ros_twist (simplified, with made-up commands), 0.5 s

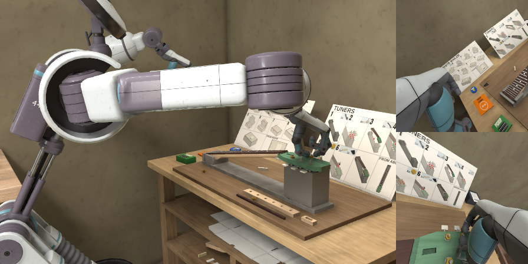R 763 -201 169, -1 -2 -100, 94 -33 -1, 2, tips 24 42 133, 27 73 136, 9 55 80. L 561 517 352, 1 0 -100, -100 0 -1, 42, tips 22 -16 147, 21 -101 148, 9 -55 93. Base. Camera -19 -1274 566, 33 92 -23, 94 -35 -4

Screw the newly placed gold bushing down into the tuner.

right_twist: {linear: {x: 0.004, y: 0.003, z: 0.000}, angular: {x: 0.02, y: 0.02, z: 1.50}}
right_gripper: {position: 0.004}
right_thumb: {thumb_x: 0.000, thumb_y: 0.000, thumb_z: 0.000}
right_index: {index_x: -0.001, index_y: 0.003, index_z: 0.000}
right_middle: {middle_x: 0.000, middle_y: -0.001, middle_z: 0.013}
left_twist: {linear: {x: 0.000, y: 0.000, z: 0.000}, angular: {x: 0.00, y: 0.00, z: 0.00}}
left_gripper: {position: 0.042}
left_thumb: {thumb_x: 0.000, thumb_y: 0.000, thumb_z: 0.000}
left_index: {index_x: 0.000, index_y: 0.000, index_z: 0.000}
left_middle: {middle_x: 0.000, middle_y: 0.000, middle_z: 0.000}
cmd_vel: {linear: {x: 0.000, y: 0.000}, angular: {z: 0.000}}
